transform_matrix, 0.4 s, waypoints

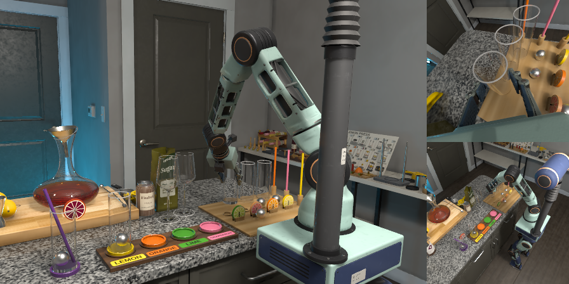R 557 -102 1033, 41 -58 -71, -82 -57 -1, 57. Base. Camera -521 728 1397, 81 -56 -16, -57 -82 2
matrix: 0.400 -0.820 0.409 0.557 -0.583 -0.572 -0.578 -0.102 0.708 -0.007 -0.707 1.033; gripper: 0.057
base: 0.000 0.000 0.000

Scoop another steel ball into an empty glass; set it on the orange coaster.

matrix: 0.647 -0.719 0.254 0.511 -0.601 -0.686 -0.410 -0.082 0.469 0.113 -0.876 1.083; gripper: 0.048
